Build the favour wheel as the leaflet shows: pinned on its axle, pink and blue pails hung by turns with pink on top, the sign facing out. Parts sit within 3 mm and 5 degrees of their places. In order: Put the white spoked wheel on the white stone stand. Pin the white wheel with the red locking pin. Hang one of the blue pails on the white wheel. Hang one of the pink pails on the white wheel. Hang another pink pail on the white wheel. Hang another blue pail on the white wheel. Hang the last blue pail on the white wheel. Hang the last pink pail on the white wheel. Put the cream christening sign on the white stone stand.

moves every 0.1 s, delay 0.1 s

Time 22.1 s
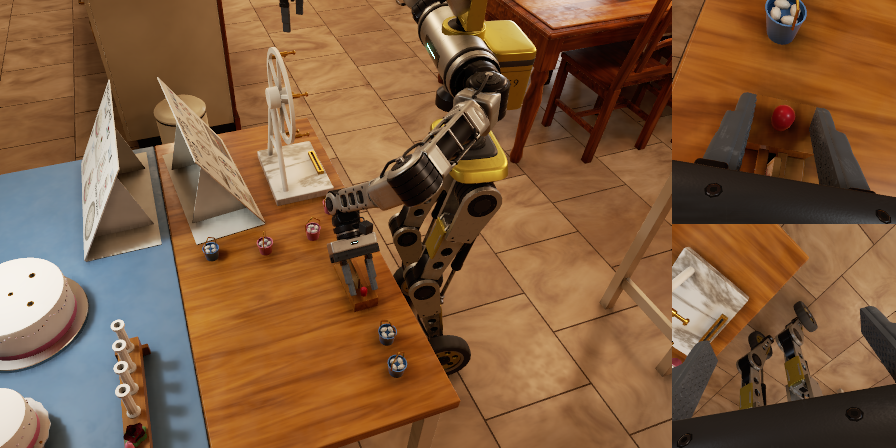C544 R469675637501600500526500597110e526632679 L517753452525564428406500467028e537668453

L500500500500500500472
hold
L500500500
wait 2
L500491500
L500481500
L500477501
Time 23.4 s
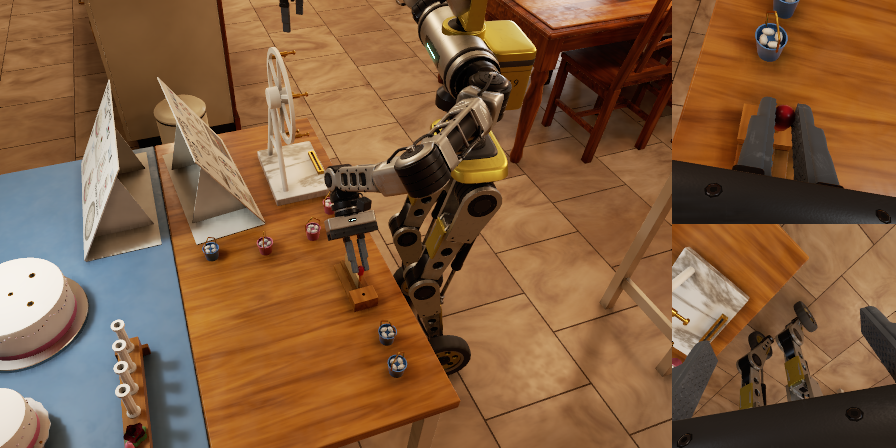C544 R469675637501600500526500597110e526632679 L512734458518565426403499476014e537657452

L469473538499525500500
L470476542499526500500
L473478545500526500500
L476479548500526500500e479483524
L481479550500526500500
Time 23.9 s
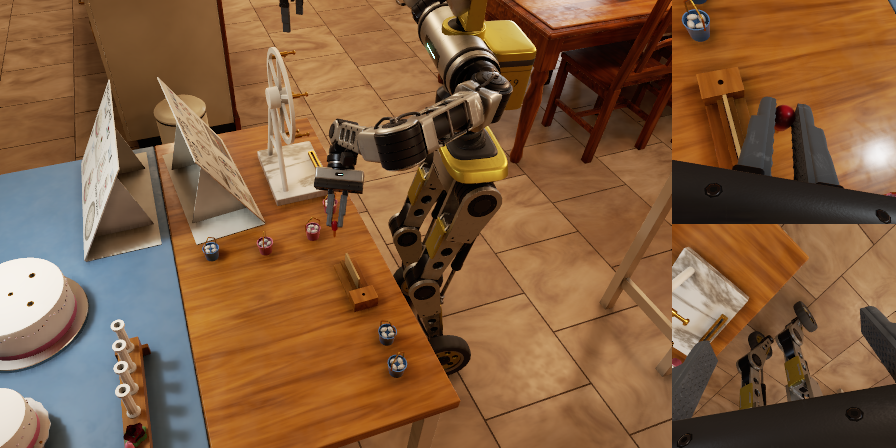C544 R469675637501600500526500597110e526631679 L496720481482564426403500524014e525649463

L486479551500526500500
L490480552501526500500
L492480553500526500500e487473531
L494480554500526500500e489471533
L496480555500526500500e492479528
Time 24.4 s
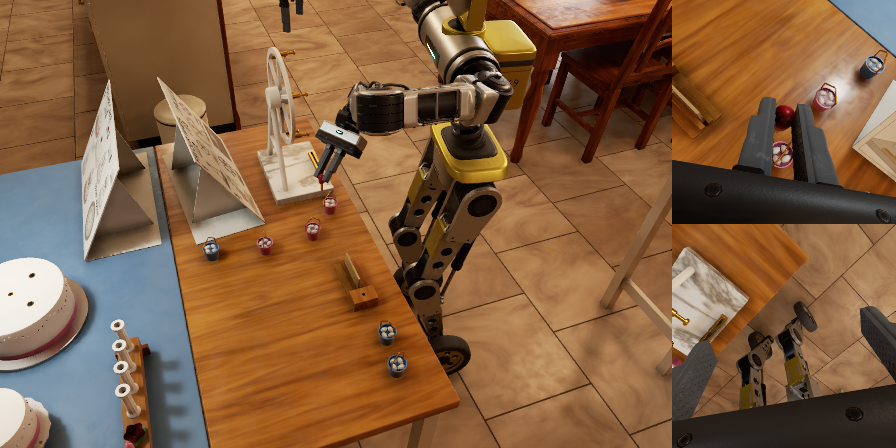C544 R469675637501600500526500597110e526632679 L489708510448564444426500568014e518638479

L497480554500526500500e495484523
L496480554500525500500e496486522
L495479554501521500500e497486524
L494479553501516500500
L493479552500509500500
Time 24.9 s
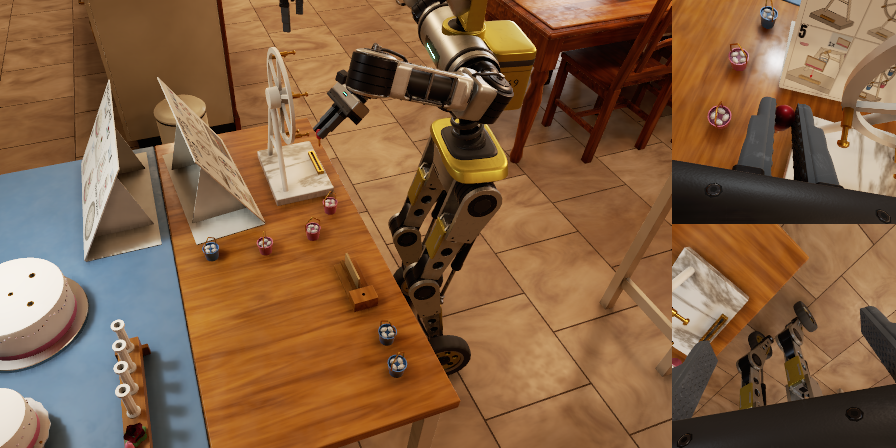C544 R469675637501600500526500597110e526632679 L487697540429564472463499593014e515630494

L489479549
L482479546
L476479542
L472481535
L471485527
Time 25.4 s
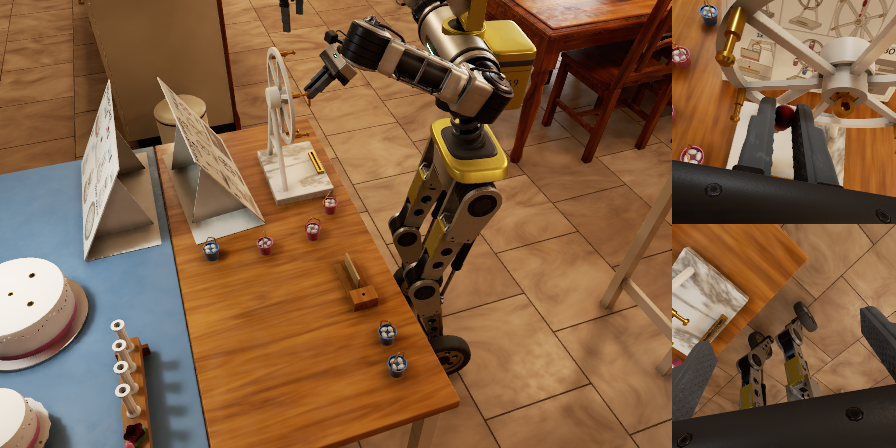C544 R469675637500600500526500597110e526632679 L478686566428565475467500594014e514627513

L475490518
L481495510
L489498504
hold
hold
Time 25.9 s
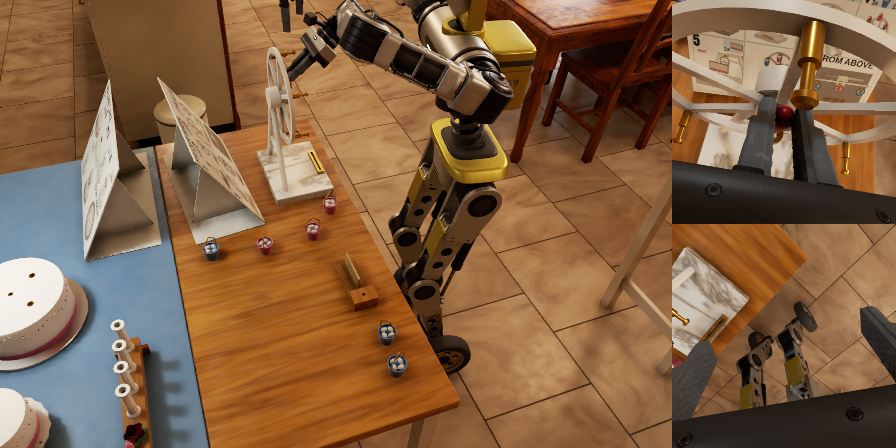C544 R469675637500600500526500597110e526632679 L468682573428564475467500594014e513628517

hold
L499503499
L499506499500500499500
L500507499
L500506500
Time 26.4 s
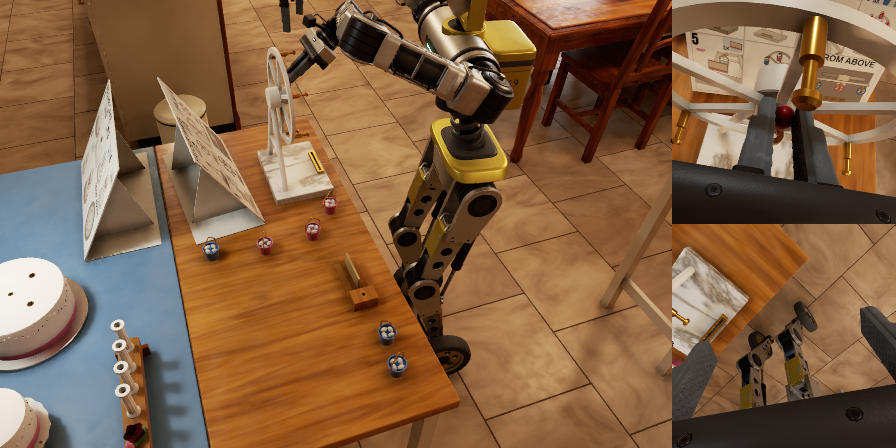C544 R469675637501600500526500597110e526632679 L468684573428565475467500594014e513629517

L500506500
L500507500
L500509500
L500511500
L500513500
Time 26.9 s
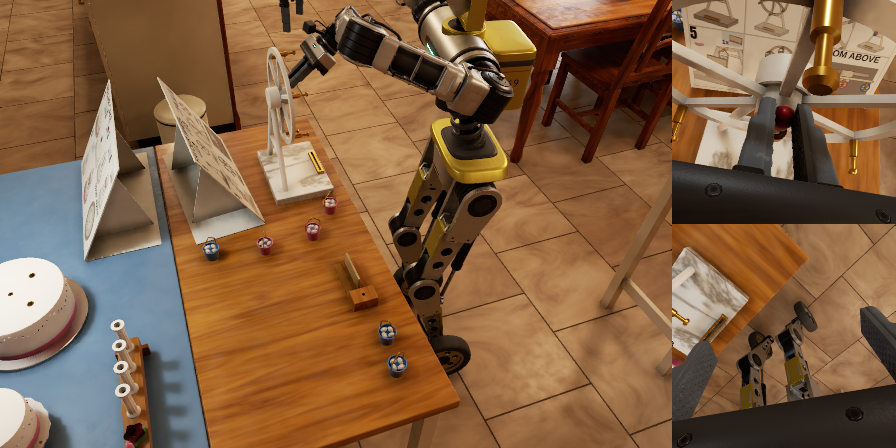C544 R469675637500600500526500597110e526632679 L468688573428565475467500595014e512631518

L500512500
L500508500
hold
R500500500
hold
L500501500500500499518
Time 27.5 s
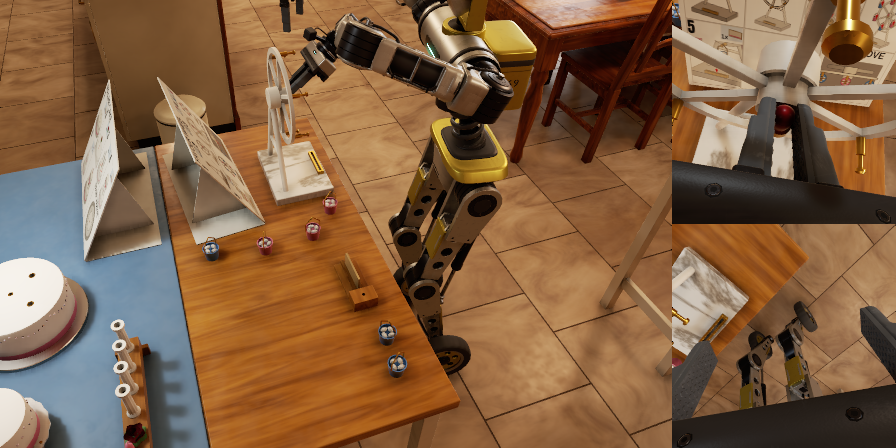C544 R469675637500600500526500597110e526632679 L468691573428565475467500594014e511633518

hold
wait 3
L500500500
hold
hold
L507494501
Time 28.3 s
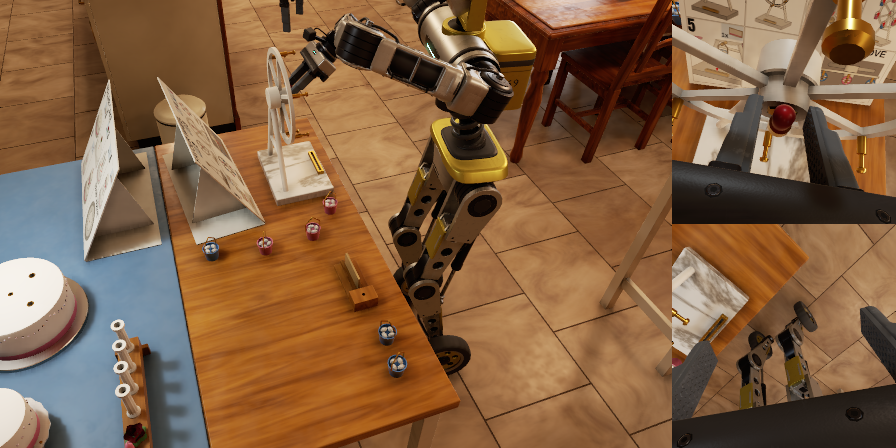C544 R469675637500600500526500597110e526632679 L468692573428565475467500594032e511633518

L515489501
L522490494
L526495485
L529498474
L532502465500500500500
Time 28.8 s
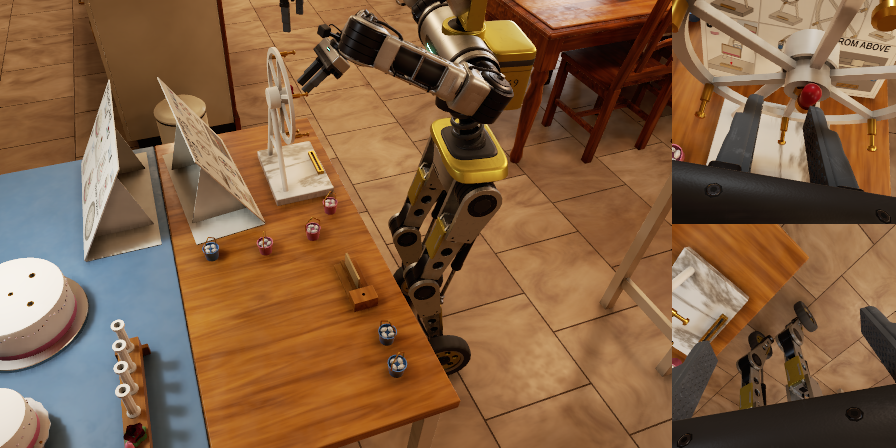C544 R469675638501600500526500597110e526632679 L481688567428565475468500595032e513628513

L531507458
L526511454500499500500
L519515453501495498500
L514518453501490496500
L510519456502486494500
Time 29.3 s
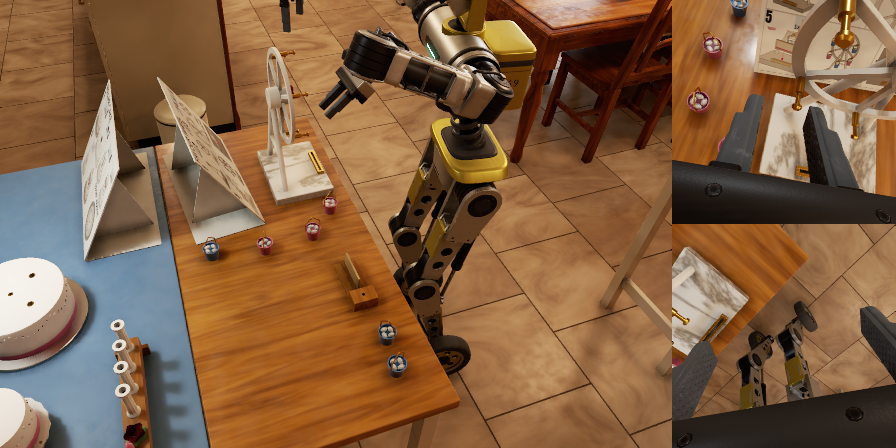C544 R469675637501600500526500597110e526632680 L493694542431567472461499592032e516628494

L507519459503484493500
L506519461503483493500
L505518461504482493500
L504518462505482494500
L504518462505483494540
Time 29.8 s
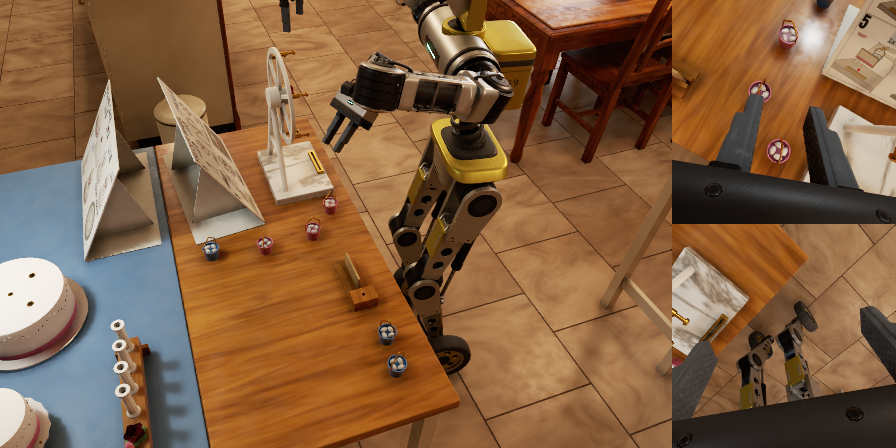C544 R469675637500600500526500597110e526632680 L496704520452577458434499575032e520636476

L505518462505483495500
L505517462505483495500
L505518461505484495500
L506518460505485496500
L507519456503490498500
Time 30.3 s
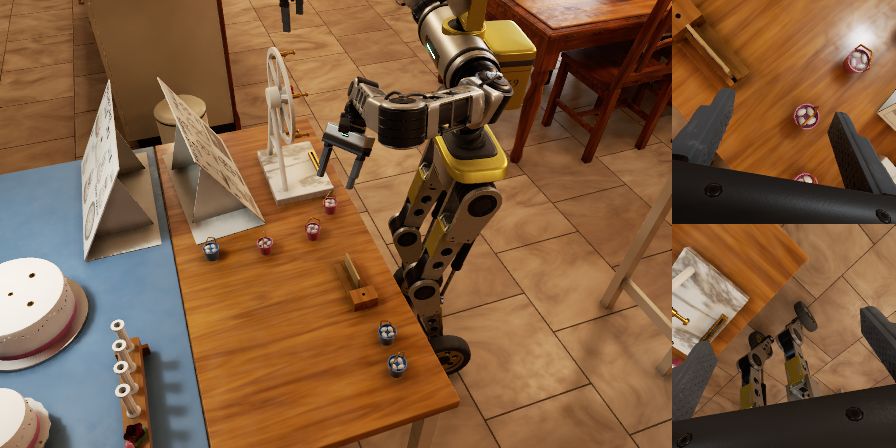C544 R469675637501600500526500597110e526632680 L499715499473585455414500551072e532643458

L508520453501496500500
L511520452501499500500
L514520453
L519521455e555526475
L523522457e558527480
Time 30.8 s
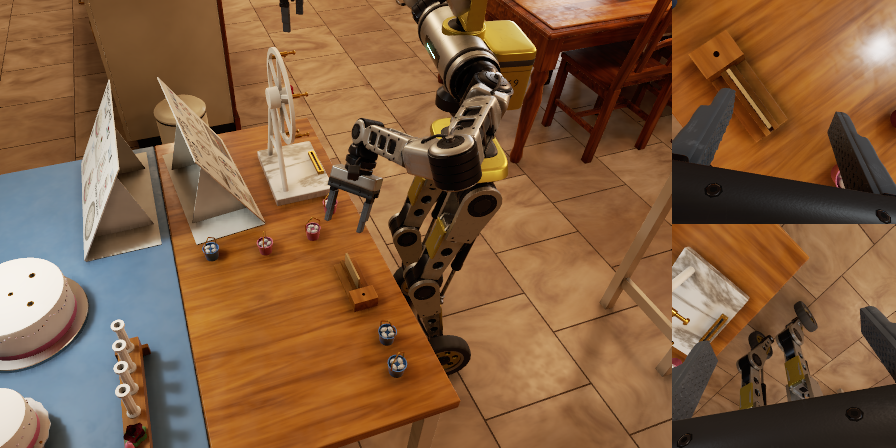C544 R469675637501600500526500597110e526632680 L506726473476586456412500548072e558654441

L526522458e560521486
L528521459
L530519460
L531518460e557507503
L531516460e552500507
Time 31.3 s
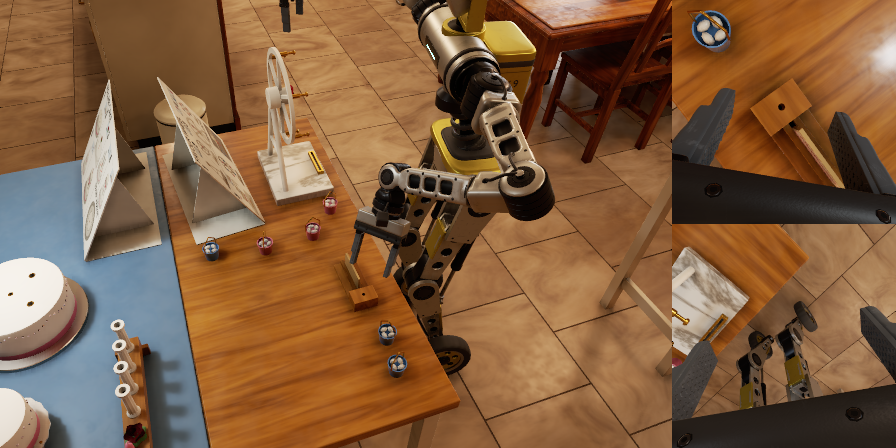C544 R469675637500600500525500597110e526632679 L522737450476586456412500548072e591663439

L529513460
L521509467
L513507478
L506504489
hold
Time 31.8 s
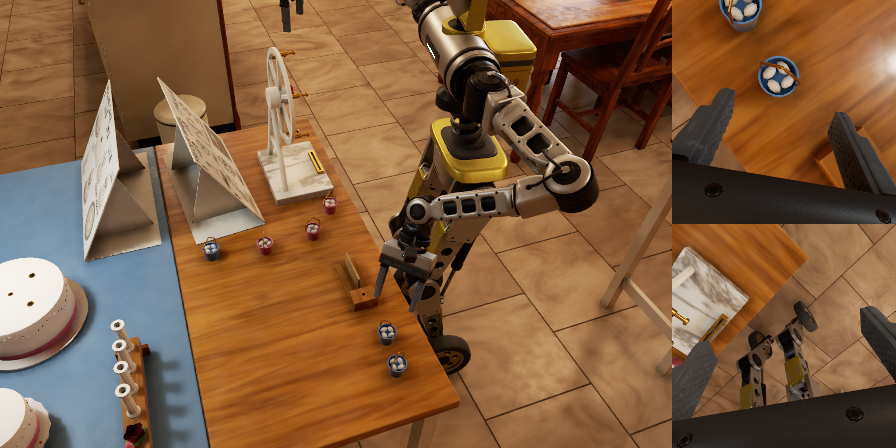C544 R469675637501600500526500597110e526631680 L532742435475586456412500548072e607661442

hold
L500500500
L499501499
L498508495499500500500
L497516491
L495524487
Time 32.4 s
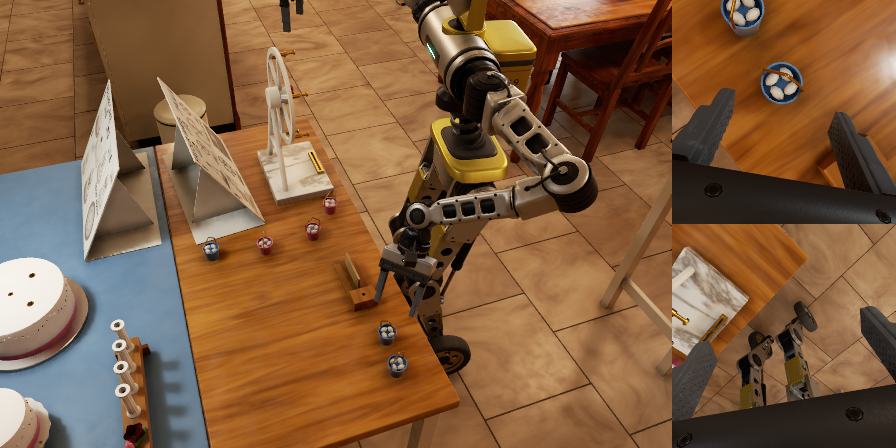C544 R469675637500600500526500597110e526631680 L531746433476586455412500548072e604661441

L493528484
L493526486500499500500
L495521489
L496515491
L497511494
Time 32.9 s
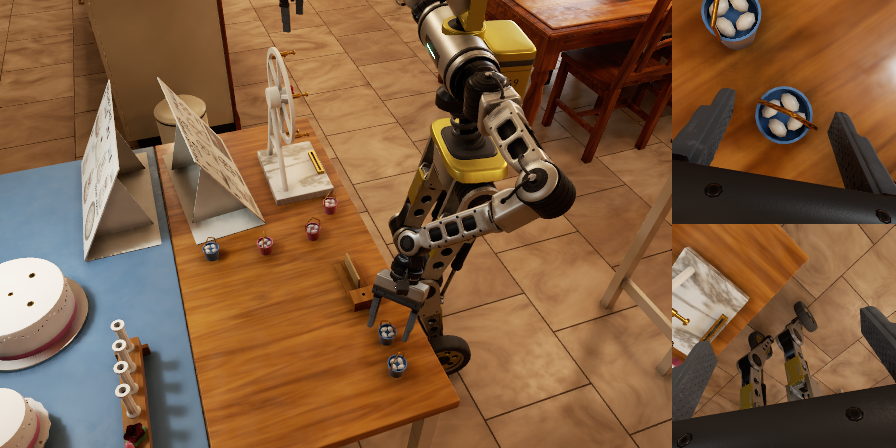C544 R469675637500600500526500597110e526631680 L528759426476586454412500547072e592662439

L498506497
hold
hold
L500499501500500500460
L500500500500500500460
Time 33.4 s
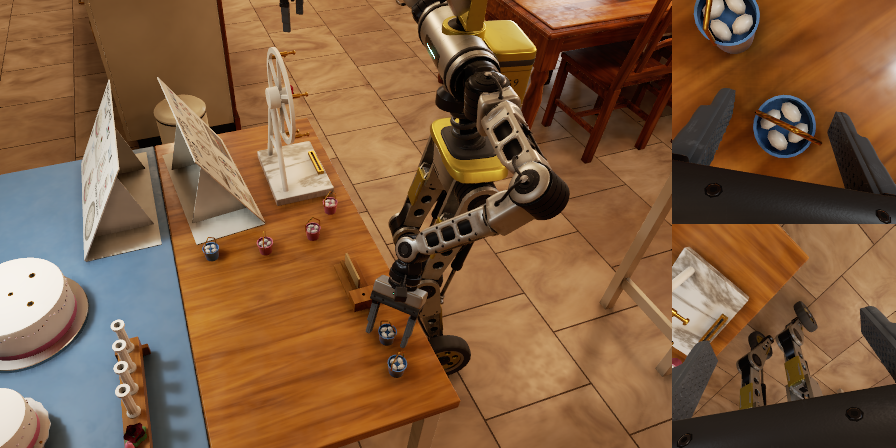C544 R469675637500600500526500597110e526631680 L527760425476586454412500547057e591662439

L500500500500500500460
L500500500500500500490
L500500500500500500490
L500500500500500500490
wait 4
L499491503
L497481508
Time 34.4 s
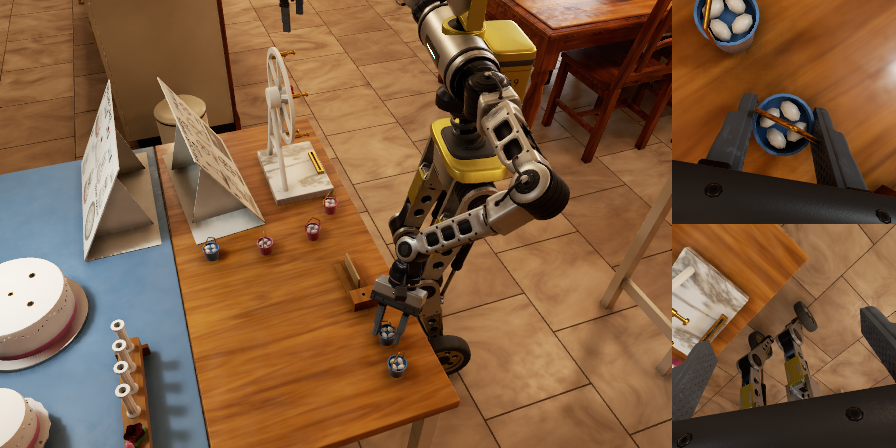C544 R469675637501600500526500597110e526631679 L527759426476586454412500547040e592662439

L491474520500501500500
L485472533500502500500
L482472541500503500500
L480474544500504500500
L479477546500505500500
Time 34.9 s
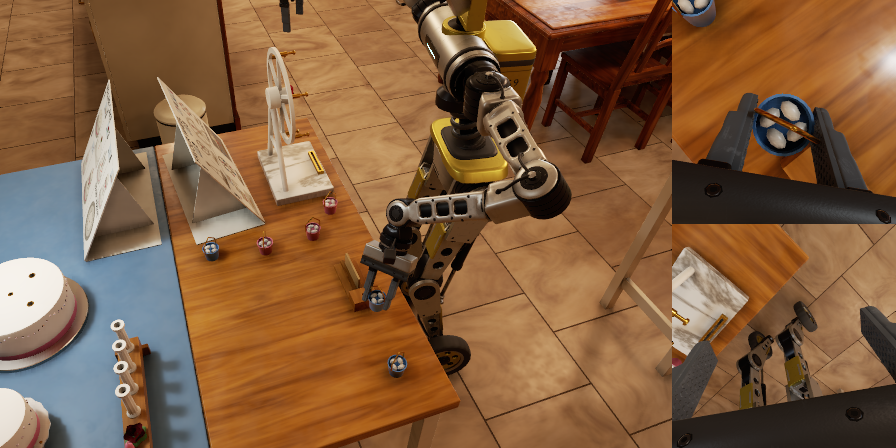C544 R469675637500600500526500597110e526631679 L519744444474586456414500551040e590662438

L479480547500505500500
L479486548500505500500
L480490550500506500500
L483493552500506500500
L485495553500506500500
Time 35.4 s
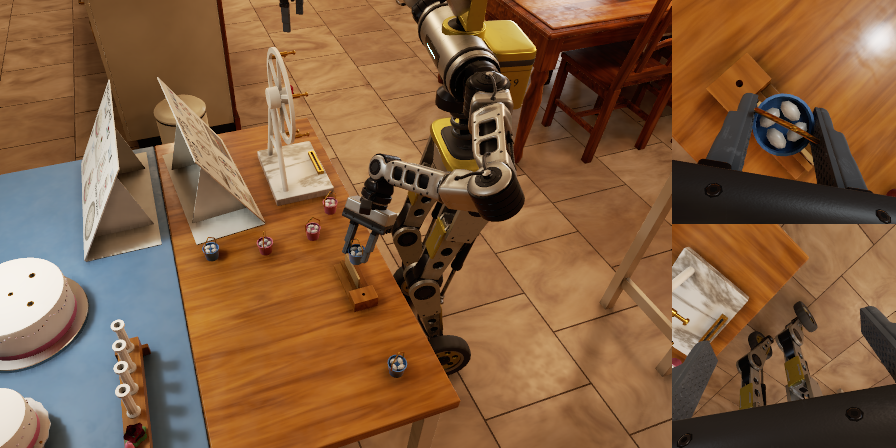C544 R469675637500600500526500597110e526631679 L509736471469585458420500560040e566664439

L487495554500505500500
L488495554500505500500
L489495554500506500500
L489495554501506500500
L489496555501506500500
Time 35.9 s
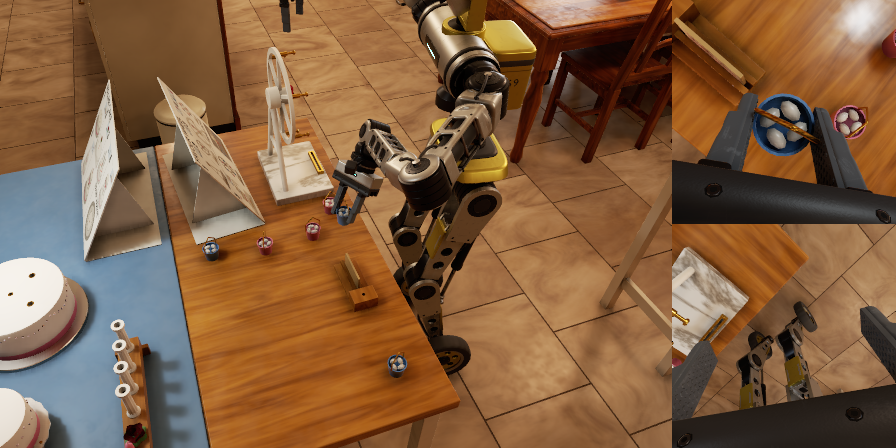C544 R469675637500600500526500597110e526631679 L502733501465586462427500568040e536668454

L489497555500506500500
L489498555500506500500e460505546
L489499554500506500500e463495549
L488501554501506500500e469494550
L487502554501505500500e476501550
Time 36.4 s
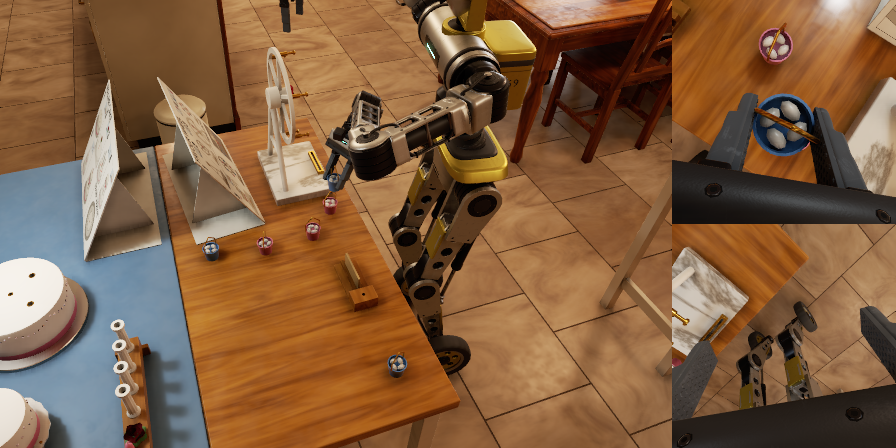C544 R469675637501600500526500597110e526632679 L496733531461586466434500575040e515669480

L485503554500505500500e482508549
L484504553500506500500e487508546
L481504552501506501500
L478504550501506501500
L475502546
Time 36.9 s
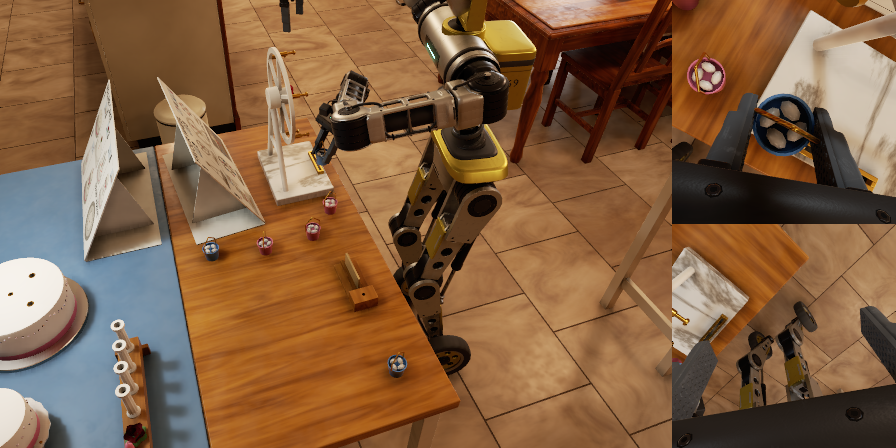C544 R469675637500600500526500597110e526632679 L486735560458585470442500581040e508672506

L474500541501503500500
L477499530
L482499519
L489499509
hold
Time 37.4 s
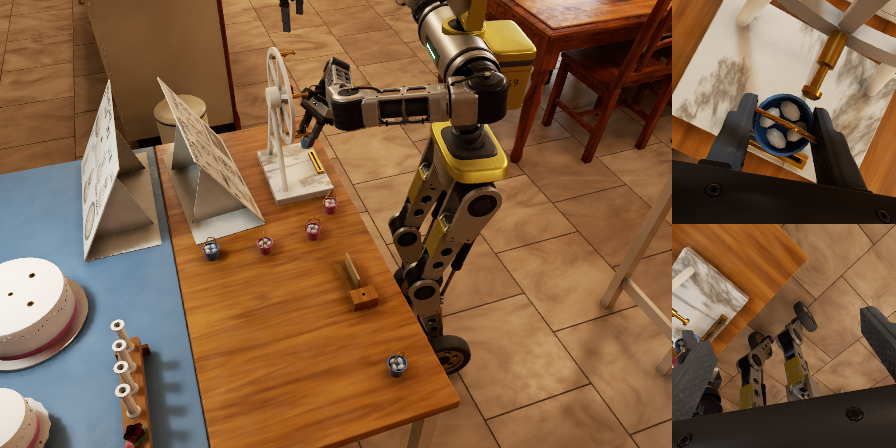C544 R469675637500600500526500597110e526632679 L476734575457586471444500583040e508672521

L499500500
hold
L499500499
L494500498499500500500
L489499496
L487500496
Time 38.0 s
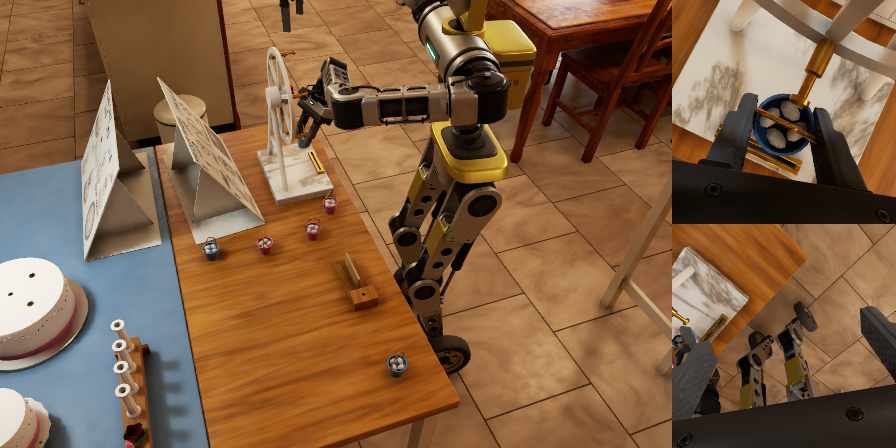C544 R469675637500600500526500597110e526632679 L473734574457585471444500583040e508672521

L487501496
L491505496
L495509498500500500522
L498507499
hold
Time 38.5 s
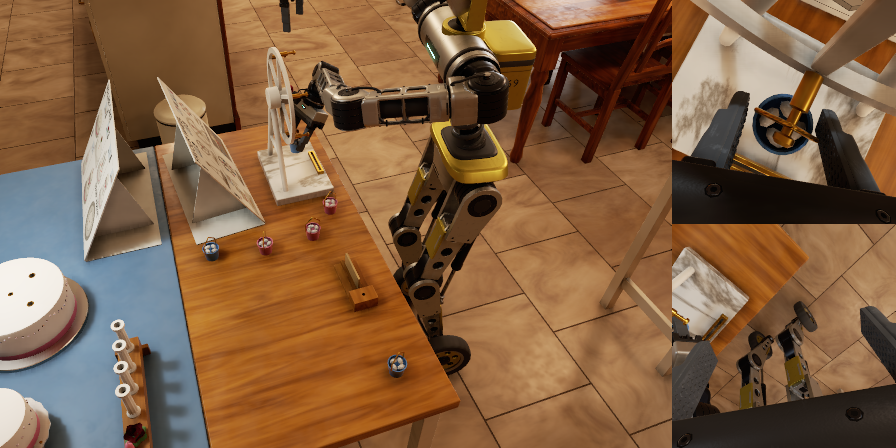C544 R469675637501600500526500597110e526632679 L469737573457586471444500583062e508673520

L500500500
hold
hold
L498501499500500501492
L496503498500500501460
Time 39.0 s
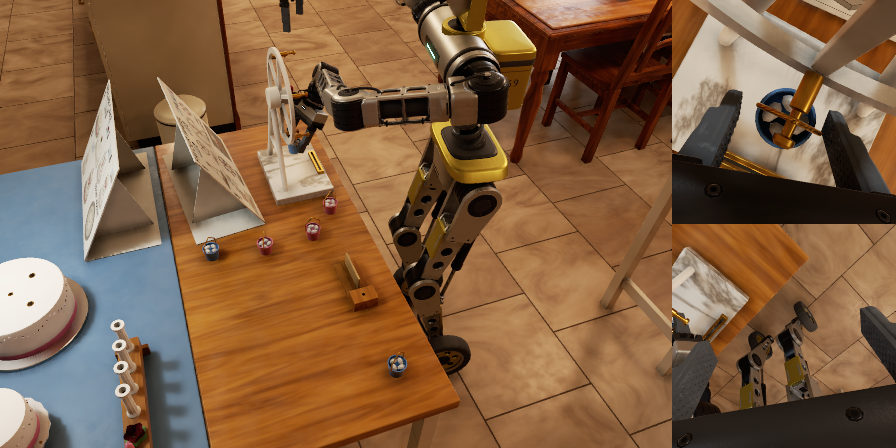C544 R469675637500600500526500597110e526632679 L469737573457585471444500583054e508673520

L497502499500500500460
L499501499500500500490
L500501499500500500490
L500501499500500500490
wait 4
L500500500
L501498500
L502498501
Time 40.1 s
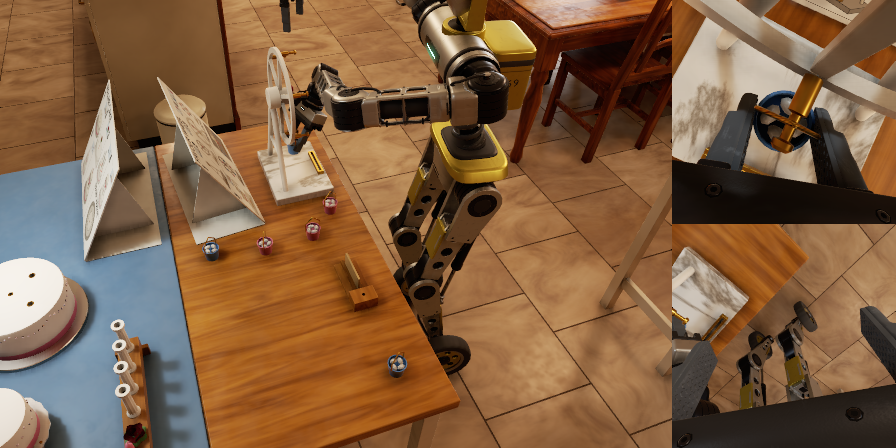C544 R469675637501600500526500597110e526632679 L468737572456585471444500583040e508673520

L502499501
L502501501
L501503501
hold
L500501500500500499522
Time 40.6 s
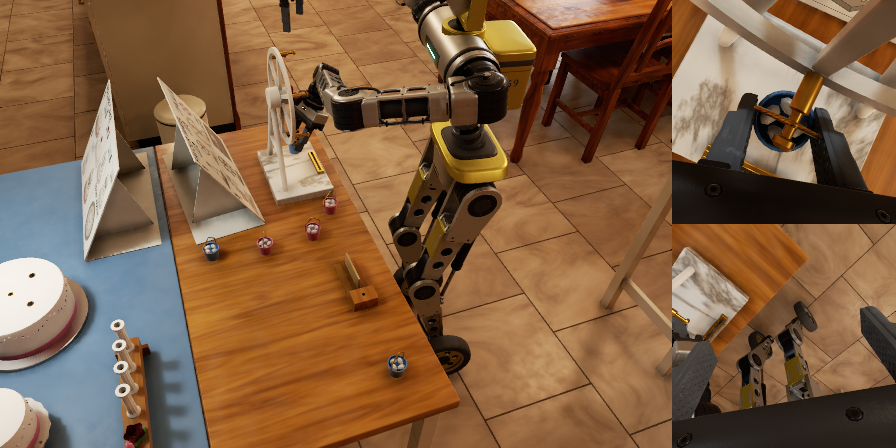C544 R469675637500600500526500597110e526632679 L469737573456585471444500583040e508673520

hold
hold
hold
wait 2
L500500500500500500476
hold
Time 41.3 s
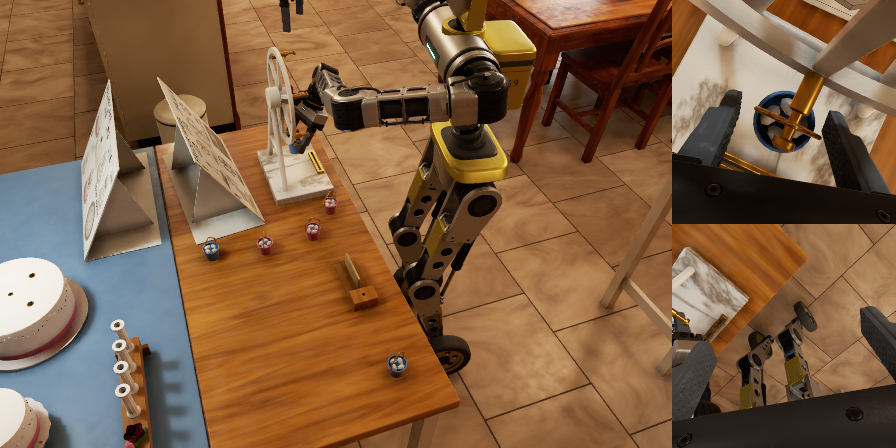C544 R469675637501600500526500597110e526632679 L469738573457585471444500583060e508673520

hold
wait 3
L501498500
L501497500
L501498500
L501500501
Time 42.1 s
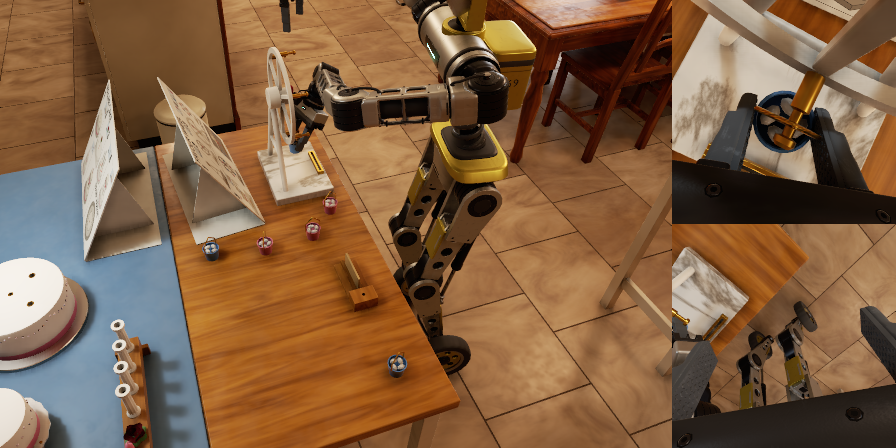C544 R469675637501600500526500597110e526632679 L469737573457585471444500583041e508673520

L501501501
L501502500
L500502500
L500501500500500500521
hold
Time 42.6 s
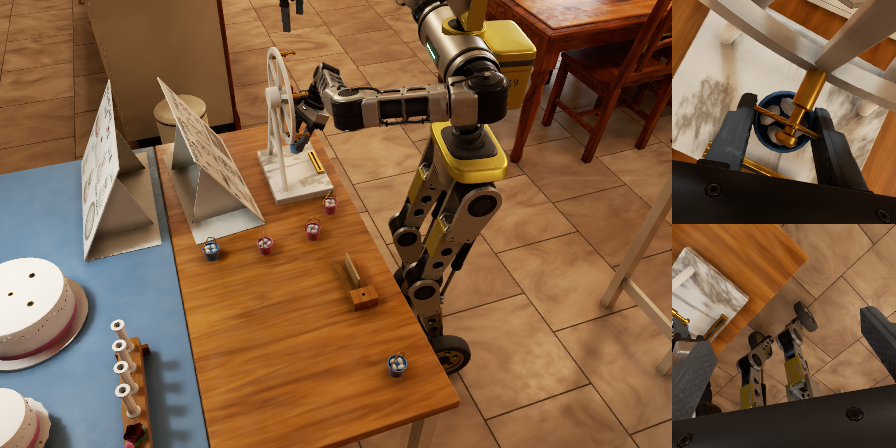C544 R469675637501600500526500597110e526632679 L470738573457585471444500583042e508673520

hold
hold
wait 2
L505492503
L511485506
L519485508500501500500
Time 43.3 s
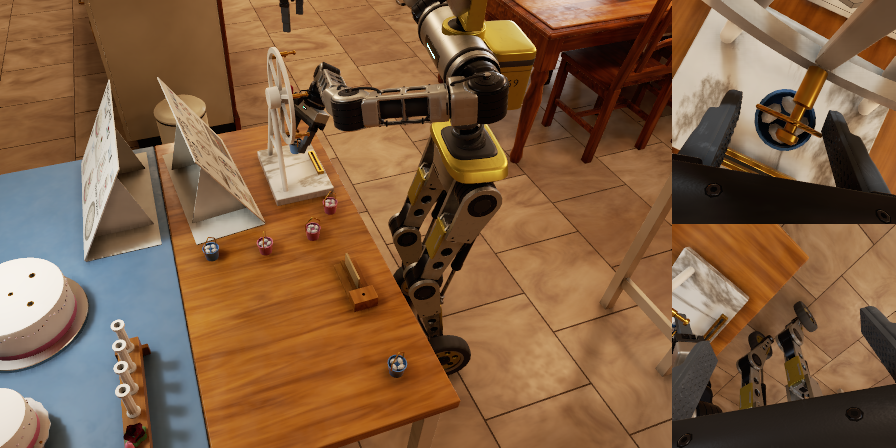C544 R469675637501600500526500597110e526632679 L471735574457585471444500583062e508671521

L527488505500503500500e499497497
L533487493500505500500e498496483
L534486478500507500500e498495469
L528488463500509500500
L519493453500511500500
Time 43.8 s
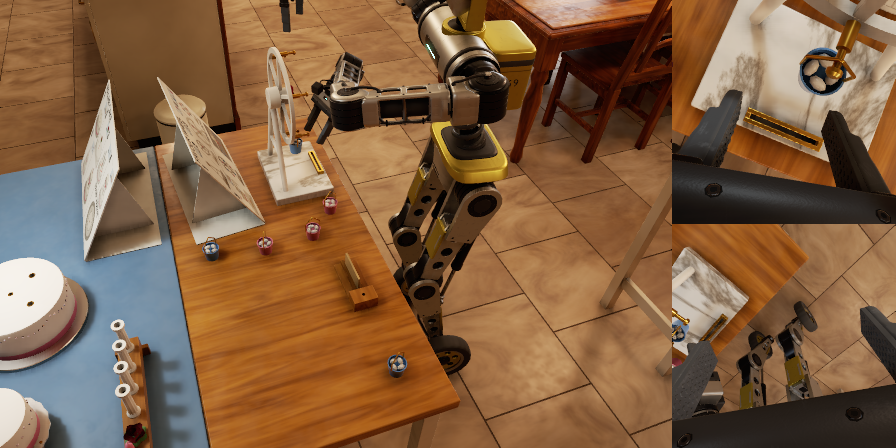C544 R469675637500600500525500597110e526631680 L487728569454585476452499588062e507668509

L507499448500511499500
L498503447500511499510
L492506447499511500500
L488506448499511500500
L485507449500510499500
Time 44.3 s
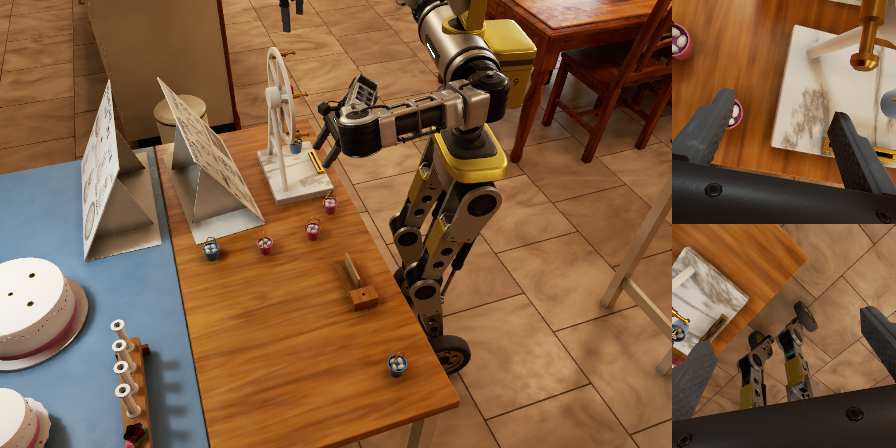C544 R469675637501600500526500597110e526631680 L488728541450585486472499596072e516663476

L482508450500510500500
L480507451500511500500
L477506452500511500500
L474507454500511500500
L472508456500510500500
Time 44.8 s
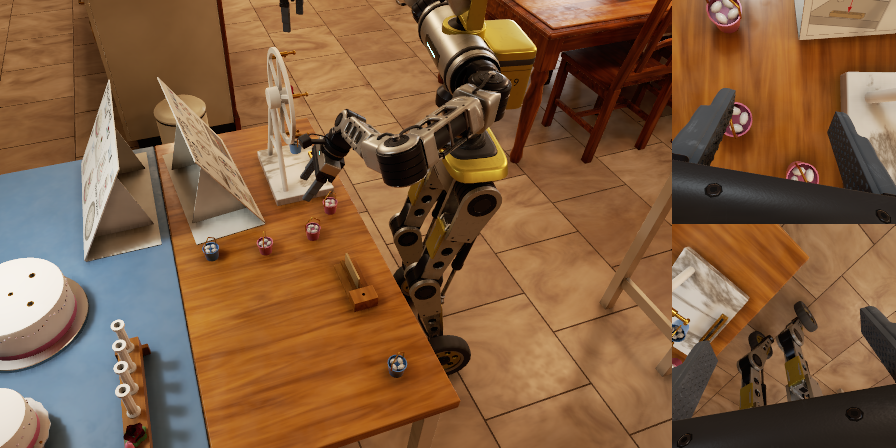C544 R469675637500600500526500597110e526631680 L477732514448586497493499600072e535660453

L470513459500508500500
L471518464499505500500
L478520474
L485516485
L493509493500500500500
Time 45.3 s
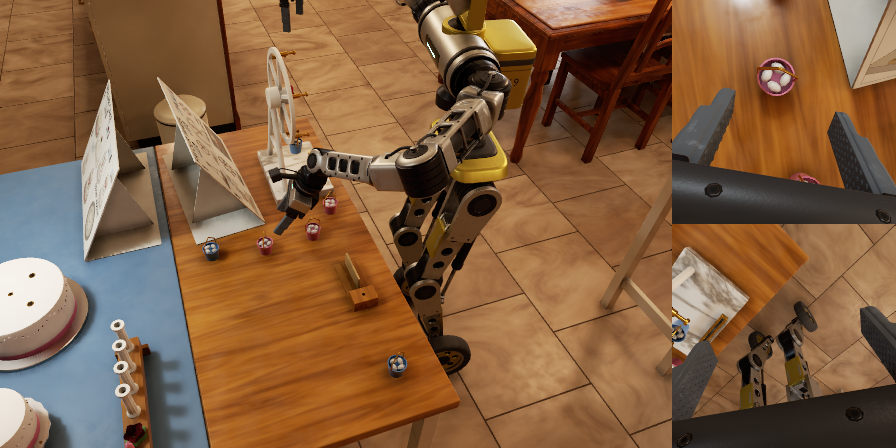C544 R469675637500600500526500597110e526631680 L462740495448586502503500600072e538662451

L498503498
hold
hold
L497509501500501500500
L493518502
